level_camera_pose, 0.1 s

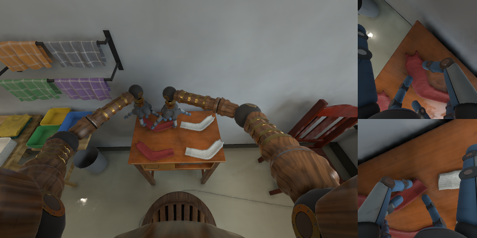R -55 841 573, 0 100 0, 41 0 -91, 44, tips 0 -32 179, 143 0 160, 0 31 179, -146 0 157. L -248 842 592, 0 100 0, 7 0 100, 44, tips 0 32 179, 146 0 157, 0 -32 179, -146 0 157. Base. Head 0 54. Camera 862, 0 81 58, 100 0 0
R486710393500600500541500409044t500500500i500500500m500500500r500500500 L438710398500600500507500600044t500500500i500500500m500500500r500500500 B500500500 E500500

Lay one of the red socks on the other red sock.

R486711393500600500541500409044t500501499i504500496 L438711398500600500507500600044
